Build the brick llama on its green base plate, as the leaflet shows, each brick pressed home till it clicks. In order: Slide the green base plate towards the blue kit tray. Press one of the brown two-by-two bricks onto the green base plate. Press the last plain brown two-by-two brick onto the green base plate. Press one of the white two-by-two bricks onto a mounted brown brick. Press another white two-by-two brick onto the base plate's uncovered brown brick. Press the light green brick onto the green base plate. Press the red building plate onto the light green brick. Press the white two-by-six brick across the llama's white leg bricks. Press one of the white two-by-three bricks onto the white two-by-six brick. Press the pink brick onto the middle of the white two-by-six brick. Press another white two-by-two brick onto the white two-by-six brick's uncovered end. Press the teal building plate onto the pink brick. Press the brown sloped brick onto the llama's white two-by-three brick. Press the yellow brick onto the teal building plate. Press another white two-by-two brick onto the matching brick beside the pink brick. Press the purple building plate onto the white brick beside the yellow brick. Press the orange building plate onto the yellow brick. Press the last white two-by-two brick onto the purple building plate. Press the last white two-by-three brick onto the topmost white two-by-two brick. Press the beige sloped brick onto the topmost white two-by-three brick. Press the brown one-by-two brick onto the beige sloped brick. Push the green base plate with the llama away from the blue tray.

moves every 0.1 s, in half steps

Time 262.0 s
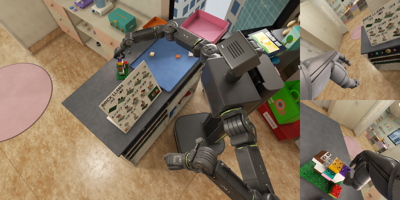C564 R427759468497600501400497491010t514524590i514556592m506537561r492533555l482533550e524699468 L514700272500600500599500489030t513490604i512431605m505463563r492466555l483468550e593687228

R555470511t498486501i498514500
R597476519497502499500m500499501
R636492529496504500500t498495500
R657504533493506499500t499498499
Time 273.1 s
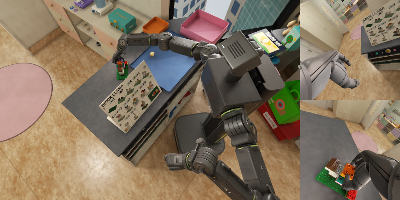C564 R427763459518597482402516492016t514518590i514558591m506537556r492535550l482534545e513707455 L514700271500600500599500489030t513490604i512431605m505463563r492466555l483468550e593686228

Rt500503499i501495500m500500499r500501499l501500499
Rt500504499m500500498l500501498
Rr500501498
Rt499504498m500500498
Rl500500499
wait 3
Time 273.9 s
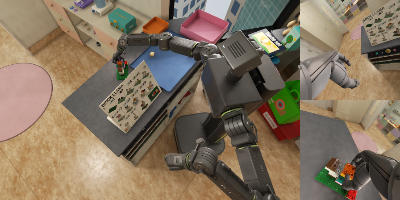C564 R427763459517597482402516492016t514519590i515558591m506537553r492536548l482535543e513707455 L514700271500600500599500489030t513490604i512431605m505463563r492466555l483468550e593686228

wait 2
R503504501t500502499i500497500
R503500501t500499500i500499500
R502496499506500504500i500501500
R504492498514498512500t500498500i500502500
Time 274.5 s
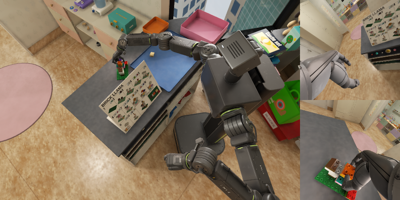C564 R426763459517597483402516493018t514517591i515558590m506537553r492536548l482535543e513707456 L514700271500600500599500489030t513490604i512431605m505463563r492466555l483468550e593686228

R504482500525498524500t500498500i500503500e551484559
R507474501531496532500t500497500i500503500
R506478499524498527500t499497500i499505500m500499503r500500501l500500502
R506488498513498516500i499504501m500500505r500500503l500499503
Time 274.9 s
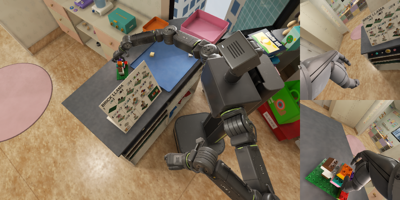C564 R426760460502600499400502492023t514514590i514563591m506537555r492536548l481535544e522704465 L514700272500600500599500489030t513490604i512431605m505463563r492466555l483468550e593687228

Ri499503501m500500505r500499503l501497504
Rm500500505r500498505l501499504
Rm500500504l500500503
Rr500499504l500500502
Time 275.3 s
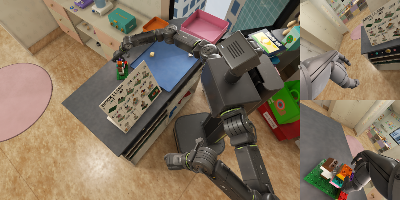C564 R426760460500600500400500492024t513514590i514564592m506537561r492534554l482533548e523704466 L514700272500600500599500489030t513490604i512431605m505463563r492466555l483468550e593687228

Ri500501500m500500502
Rl500500501
R502496499l500500501
hold
R504496498
hold
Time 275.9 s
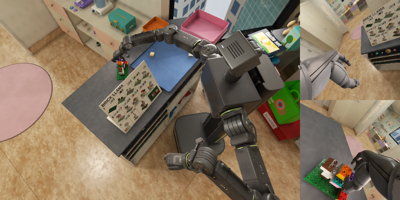C564 R426760460500600500400500492025t513514590i514565592m506537562r492534555l482533550e523704466 L514700272500600500599500489030t513490604i512431605m505463563r492466555l483468550e593687228

hold
hold
Rt500502500i500497500
Rt501508500i501492500
Rt501511500i501488500
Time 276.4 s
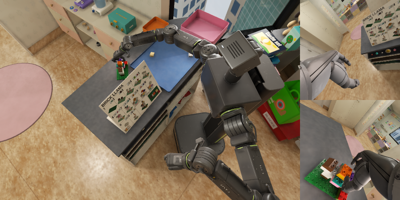C564 R426760460500600500400500492021t513516590i514562592m506537562r492534555l482533550e523704466 L514700272500600500599500489030t513490604i512431605m505463563r492466555l483468550e593687228

Rt501510500i501492500
Ri501495500
Rt499495499i500498499
Rt500497499i501495498m500500498r500500498l501500498
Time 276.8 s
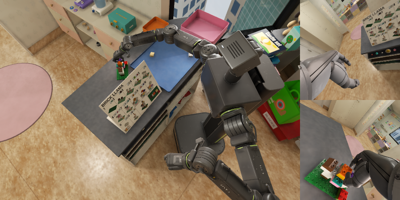C564 R426760460500600500400500492008t514525590i515554591m506537562r492534555l482533550e523704466 L514700272500600500599500489030t513490604i512431605m505463563r492466555l483468550e593687228

Rt500498500i500499500m499500500r499500500l501500500
Rt501502501
Rt500504500m500500501r500500501
Rt500501500i500499500l500500501
Rt500503499i500496499m500500499r500500499l500500499
